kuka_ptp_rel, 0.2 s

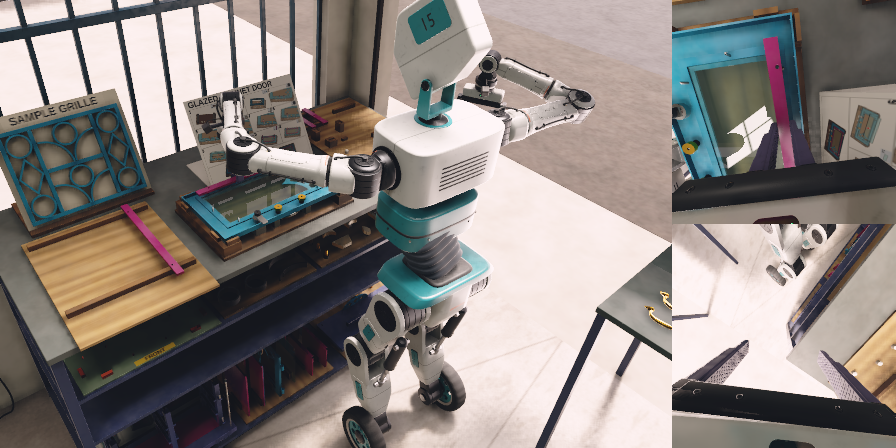R joints 82 103 -63 131 104 -104 -93, 261 -420 166, 0 0 -100, 84 54 0, 127. L joints 93 48 -92 73 92 -91 -60, 551 348 90, -1 0 -100, 100 9 -1, 21. Torso joints 369. Base. Camera -886 1020 1123, 63 -47 -61, -57 -82 4

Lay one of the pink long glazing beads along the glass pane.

L: PTP_REL {A1 -0.19, A2 -0.28, A3 0.12, A4 -0.58, A5 -0.37, A6 0.59, A7 -0.38}
L: GRIP(0.0)
